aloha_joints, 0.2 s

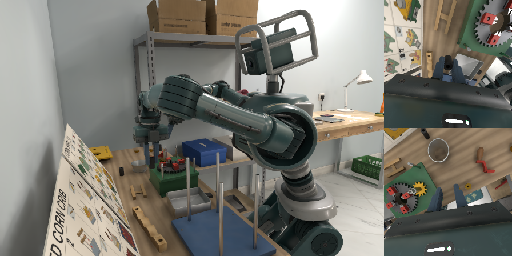R joints 121 60 -111 118 -88 74 43, 457 -239 164, 34 8 -94, 24 -97 1, 28. L joints 117 27 -108 98 -68 82 6, 450 91 160, 2 0 -100, -87 -50 -2, 19. Torso joints 304. Base. Camera 230 886 455, 9 -97 -22, -100 -9 -2
[2.035, 0.479, -1.880, 1.717, -1.192, 1.433, 0.099, 0.17, 2.119, 1.053, -1.945, 2.067, -1.535, 1.285, 0.759, 0.26, 0.304, 0.000, 0.000, 0.000]

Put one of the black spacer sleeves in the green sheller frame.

[2.088, 0.429, -1.826, 1.777, -1.130, 1.458, 0.212, 0.00, 2.119, 1.053, -1.945, 2.067, -1.535, 1.285, 0.758, 0.26, 0.304, 0.000, 0.000, 0.000]
